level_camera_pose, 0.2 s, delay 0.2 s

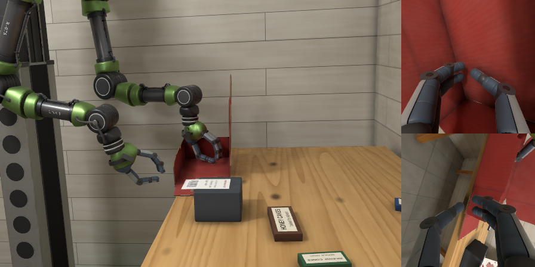R -149 372 1289, 76 56 32, 46 -82 34, 13, tips 0 -16 146, 12 15 147, -12 14 146. L 32 383 1493, 57 77 -30, -67 64 36, 10, tips 0 13 144, 12 -15 146, -12 -14 146. Base. Camera 1187, -1 19 98, 100 4 0
R463593572576556532546418534013t500500500i500500500m500500500 L508596623557577470433564536010t500500500i500500500m500500500 B500500500

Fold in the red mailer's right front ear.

R464593572577556532546418534014 L508597623557577470432564536022t500513504
